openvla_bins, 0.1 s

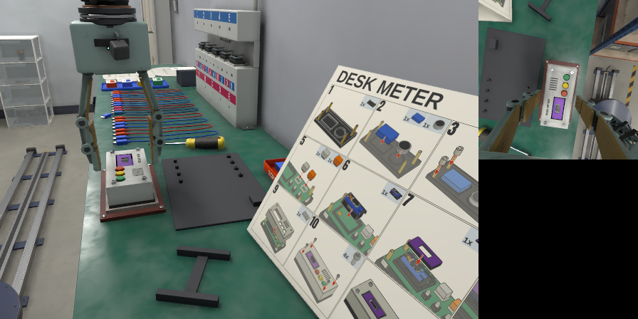R -220 -10 687, -1 92 40, -95 12 -30, 94. Base. Camera 346, 1 -92 -40

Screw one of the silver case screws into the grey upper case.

129 129 119 128 124 126 79 128 128 128
